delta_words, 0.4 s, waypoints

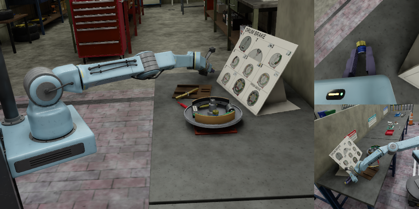R 249 544 1631, 55 51 67, 77 0 -63, 21. Base. Camera 580, -3 40 91, 100 7 0

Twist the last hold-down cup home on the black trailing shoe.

R left 22 up 34 near 44 tipnear 5 tipleft 2 close 19
